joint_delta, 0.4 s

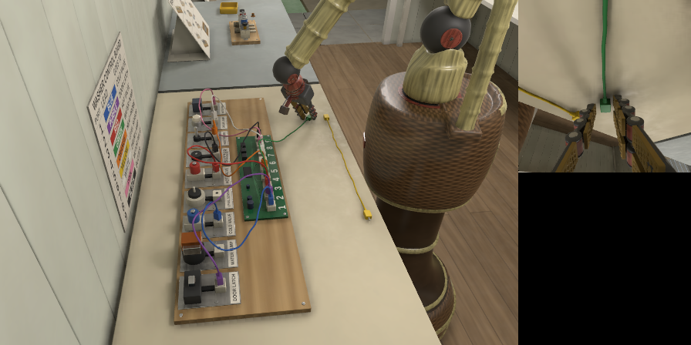R joints -5 -14 96 65 -35 58 148, 392 -103 29, -25 -52 -82, 89 -45 1, 27. Torso joints 287. Base. Camera 358 1230 807, 12 -78 -62, -99 -15 -1

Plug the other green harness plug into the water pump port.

R503502499500503497494473 B500500500
